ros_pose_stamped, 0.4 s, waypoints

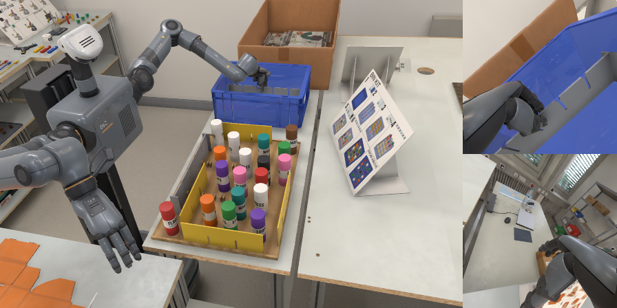R 482 -478 1228, -1 1 -100, 87 -49 -1, 96, tips 17 -13 122, 29 106 123, 6 107 125, -18 107 121. L 453 631 991, 0 10 -100, -2 -99 -10, 0, tips 17 -39 123, 24 -55 124, 6 -53 124, -14 -43 56. Camera 957 -864 1895, -33 70 -63, 93 36 -8
right_pose: {position: {x: 0.4821, y: -0.4781, z: 1.2283}, orientation: {x: -0.863, y: -0.504, z: 0.001, w: 0.004}}
right_gripper: {position: 0.0960}
right_thumb: {thumb_x: 0.0169, thumb_y: -0.0127, thumb_z: 0.1219}
right_index: {index_x: 0.0291, index_y: 0.1060, index_z: 0.1235}
right_middle: {middle_x: 0.0056, middle_y: 0.1070, middle_z: 0.1246}
right_ring: {ring_x: -0.0180, ring_y: 0.1068, ring_z: 0.1211}
left_pose: {position: {x: 0.4526, y: 0.6305, z: 0.9909}, orientation: {x: -0.999, y: 0.009, z: 0.000, w: 0.050}}
left_gripper: {position: 0.0000}
left_thumb: {thumb_x: 0.0174, thumb_y: -0.0394, thumb_z: 0.1229}
left_index: {index_x: 0.0242, index_y: -0.0547, index_z: 0.1241}
left_middle: {middle_x: 0.0056, middle_y: -0.0529, middle_z: 0.1245}
left_ring: {ring_x: -0.0136, ring_y: -0.0432, ring_z: 0.0560}

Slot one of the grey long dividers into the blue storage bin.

right_pose: {position: {x: 0.4818, y: -0.4783, z: 1.2291}, orientation: {x: -0.862, y: -0.506, z: 0.003, w: 0.002}}
right_thumb: {thumb_x: 0.0168, thumb_y: -0.0127, thumb_z: 0.1219}
left_pose: {position: {x: 0.4522, y: 0.6308, z: 0.9869}, orientation: {x: -0.999, y: 0.009, z: 0.000, w: 0.050}}
left_thumb: {thumb_x: 0.0201, thumb_y: -0.0604, thumb_z: 0.1142}
left_index: {index_x: 0.0232, index_y: -0.0428, index_z: 0.1188}
left_middle: {middle_x: 0.0056, middle_y: -0.0434, middle_z: 0.1195}
left_ring: {ring_x: -0.0134, ring_y: -0.0427, ring_z: 0.0564}
